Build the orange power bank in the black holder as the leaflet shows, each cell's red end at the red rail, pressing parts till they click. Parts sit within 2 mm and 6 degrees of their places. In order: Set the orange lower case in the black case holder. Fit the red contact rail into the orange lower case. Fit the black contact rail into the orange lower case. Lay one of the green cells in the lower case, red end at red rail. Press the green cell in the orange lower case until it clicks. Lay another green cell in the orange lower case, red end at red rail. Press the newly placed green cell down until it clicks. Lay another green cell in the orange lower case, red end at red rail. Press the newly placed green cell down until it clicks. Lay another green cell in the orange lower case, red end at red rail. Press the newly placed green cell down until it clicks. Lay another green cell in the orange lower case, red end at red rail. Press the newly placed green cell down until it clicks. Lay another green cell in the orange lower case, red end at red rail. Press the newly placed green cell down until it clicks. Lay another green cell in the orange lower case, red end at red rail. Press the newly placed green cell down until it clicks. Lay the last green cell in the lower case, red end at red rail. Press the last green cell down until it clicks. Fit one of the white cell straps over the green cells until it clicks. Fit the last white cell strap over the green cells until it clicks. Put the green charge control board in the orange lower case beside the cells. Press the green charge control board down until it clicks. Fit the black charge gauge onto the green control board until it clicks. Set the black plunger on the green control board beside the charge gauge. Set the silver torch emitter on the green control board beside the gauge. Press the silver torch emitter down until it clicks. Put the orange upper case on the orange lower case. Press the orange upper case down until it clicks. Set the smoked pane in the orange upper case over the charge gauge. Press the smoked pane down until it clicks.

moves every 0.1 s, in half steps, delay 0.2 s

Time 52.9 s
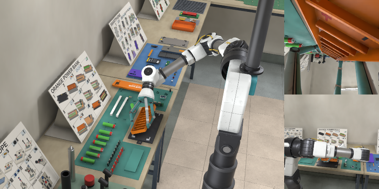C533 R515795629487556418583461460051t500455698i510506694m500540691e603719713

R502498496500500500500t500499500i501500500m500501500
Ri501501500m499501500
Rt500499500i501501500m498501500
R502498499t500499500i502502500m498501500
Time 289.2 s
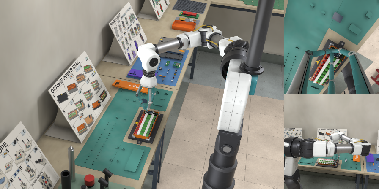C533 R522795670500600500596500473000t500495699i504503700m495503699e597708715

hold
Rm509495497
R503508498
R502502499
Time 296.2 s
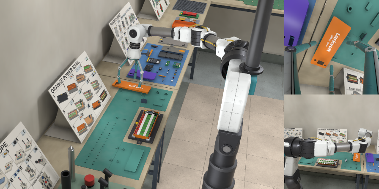C533 R501794733496599487471487405121t500433699i557533700m442533700e588708713

R500528493
R502528496t500503500i498499500m501499500
R502520496t500509500i493496500m506497500
R502512496t500506500i496497500m503498500
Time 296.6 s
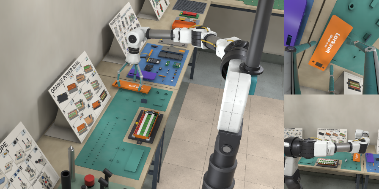C533 R501799732497600492471492405119t500434699i557533700m442533700e588710713

Rt500505500i496497500m504498500
Rt500499500i496498500m504498500
Ri496498500
R500498497i496498500m504498500
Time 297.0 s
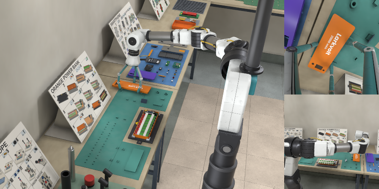C533 R501801732497600492471492405107t500440699i551530699m448530700e588710712

Ri496497500m504498500
Ri496497500m504498500
Ri501500500m504497500
Ri501500500
Rm504497500
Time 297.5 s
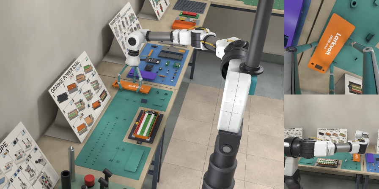C533 R501801732497600492471492405102t500438699i548528699m453528700e587710712

hold
hold
Rm504497500
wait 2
Rt500507500i492496500m507495499
Rt500518499i480488498m519488497
Rt500527498i469482495m532481494
Rt500529498i474481495m531479494
Rt500530497i480479495m519481495
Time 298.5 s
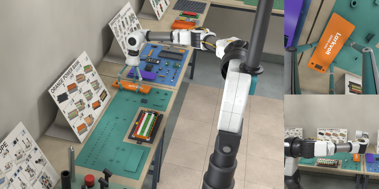C533 R501801732497600492471492405090t500440699i539527699m461526699e588710712

Rt500527498i488479496m511479496
Ri489478496m510478496
Ri489477496m509477496
Rt500528498i490477496m509477496
Ri491478496m508478496
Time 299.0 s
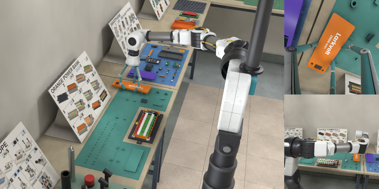C533 R501801732497600492471492405081t500439699i533524699m469524698e587710712

hold
Ri493478497m507478497
Ri494478497m506478497
hold
R503494498i495478497m504478497
hold
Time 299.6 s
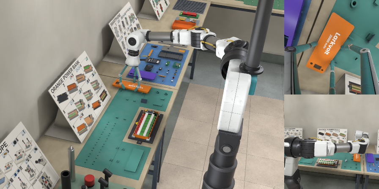C533 R501801732497600492471492405082t500437698i534522699m468522698e587710712

Ri496478497m503478497
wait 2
R502480496501490502500
R502464493501476502500
R502446486502450503500
R505442476504424505500
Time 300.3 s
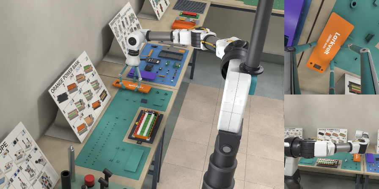C533 R501800732497600492474492404082t500437698i534521699m468521698e588709713

R509450458505406506500
R514464442505396506500
R515480431505394506500
R515490426504392505500
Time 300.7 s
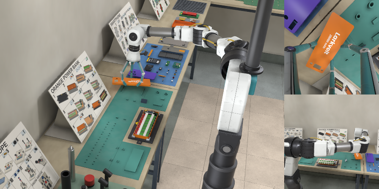C533 R502791726497600494527495404082t500437698i534521699m468521698e592706715

R515496426504392505500
R515496426504392505500
R516498425504392505500
R516498425504392505500
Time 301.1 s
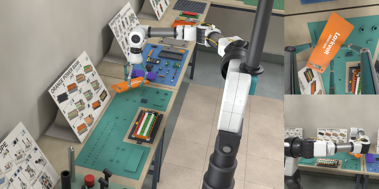C533 R504790716498600495575498434082t500437698i534521699m468521698e595706715

R515498424504392505500
R515496424502392503500e504494502
R516496425502392503500
R515496426502392503500
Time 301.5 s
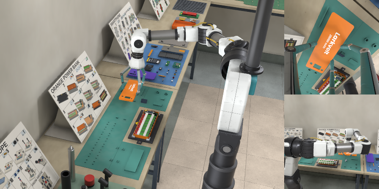C533 R507790703498600496600502494082t500437698i534521699m468521698e596705716

R515496426502392503500
R515496426502392503500
R515496424502392503500
R515498424502392503500
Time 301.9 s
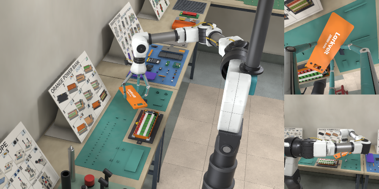C533 R509790690499600497583503556082t500437698i534521699m468521698e595705716

R516498425502390503500
R515498426501390502500
R515496426501392502500
R515496426503392500500e478502494
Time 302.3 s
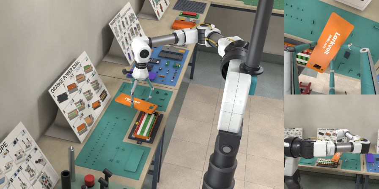C533 R512790678498600498531503595082t500437698i534521699m468521698e593706715

R515498426504392502500e475498494
R515498424503392500500
R516498425503392500500
R515496426502394499500
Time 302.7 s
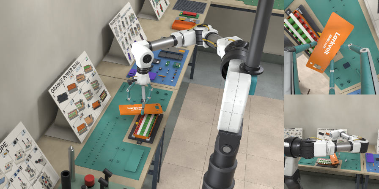C533 R514790665499600499466501594082t500437698i534521699m468521698e588706714

R515498431502398499500
R512500436500408500500
R511502449500426500500
R508504461500444500500
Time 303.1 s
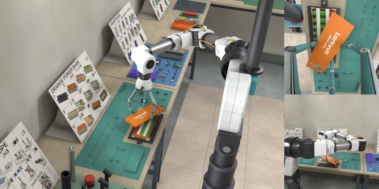C533 R517790653500600500417500555082t500437698i534521699m468521698e582708711

R506502478500468500500
hold
R502498496500496500500
hold
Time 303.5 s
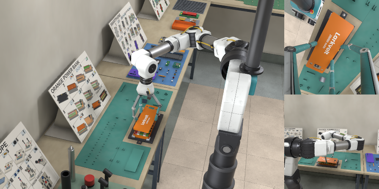C533 R518791647500600500404500527082t500437698i534521699m468521698e580708710

hold
hold
hold
R500498497
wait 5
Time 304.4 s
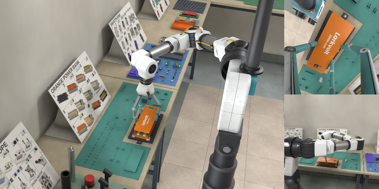C533 R518791647500600500403500526082t500437698i534521699m468521698e579709710

R499510498502500499500
R498520497
R498522497
R500514497502500499500
R502510499
R503510498
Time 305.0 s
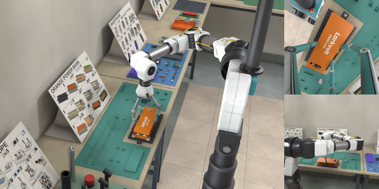C533 R517794647500600500403500526082t500437698i534521699m468521698e578710709

R500508497
R502506496
hold
hold
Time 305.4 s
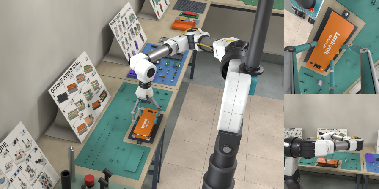C533 R517796647501600500403501526082t500436698i534521698m467521698e578711709

R502502499
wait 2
R502502496
R501502494
hold
R501502494
R502502496
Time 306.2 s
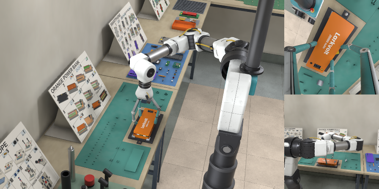C533 R517796647501600500403501526082t500436698i534521698m467520698e578711709

R502498499
hold
hold
hold
